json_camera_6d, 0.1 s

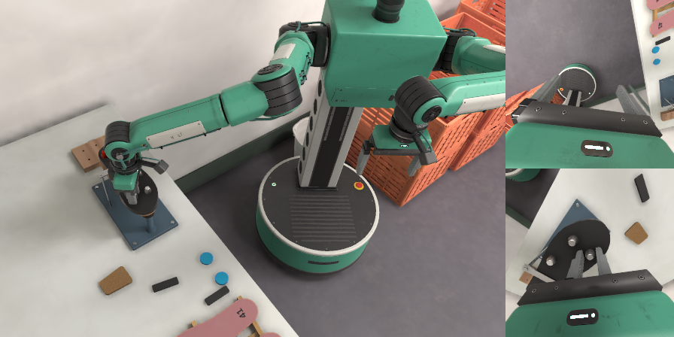R -315 70 1153, -7 64 77, -2 77 -64, 24. L 302 2 990, -7 63 77, -100 -2 -8, 110. Base. Camera 1125, 7 -64 -77
{"right": {"position": [-0.315, 0.070, 1.153], "rotation": [0.997, 0.057, 0.043, -0.017, 0.770, -0.637], "gripper": 0.024}, "left": {"position": [0.302, 0.002, 0.990], "rotation": [0.035, 0.772, -0.634, -0.997, -0.018, -0.076], "gripper": 0.110}, "base": [0.000, 0.000, 0.000]}

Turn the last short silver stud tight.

{"right": {"position": [-0.315, 0.069, 1.153], "rotation": [0.892, -0.301, 0.337, 0.446, 0.708, -0.548], "gripper": 0.024}, "left": {"position": [0.303, 0.002, 0.990], "rotation": [0.035, 0.772, -0.634, -0.997, -0.017, -0.075], "gripper": 0.110}, "base": [0.000, 0.000, 0.000]}
